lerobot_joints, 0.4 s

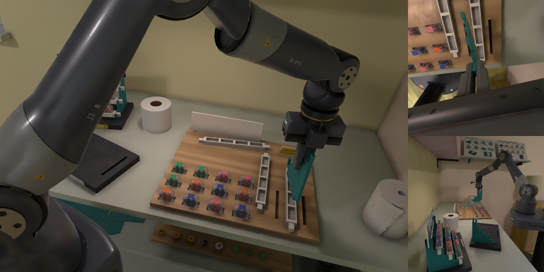R joints 37 46 65 0 68 -63, 496 -329 914, 0 0 -100, 44 -90 0, 6. Torso joints 463. Base. Camera -40 -365 1320, 72 39 -58, 50 -86 5
{"j1.pos": 37.0, "j2.pos": 46.5, "j3.pos": 65.4, "j4.pos": 0.1, "j5.pos": 67.9, "j6.pos": -63.1, "grip.pos": 5, "t1.pos": 463.2, "forward.pos": 0.0, "left.pos": 0.0, "turn_left.pos": 0.0}

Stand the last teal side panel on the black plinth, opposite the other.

{"j1.pos": 28.9, "j2.pos": 37.1, "j3.pos": 82.4, "j4.pos": 0.0, "j5.pos": 60.8, "j6.pos": -83.6, "grip.pos": 4, "t1.pos": 463.2, "forward.pos": 0.0, "left.pos": 0.0, "turn_left.pos": 0.0}
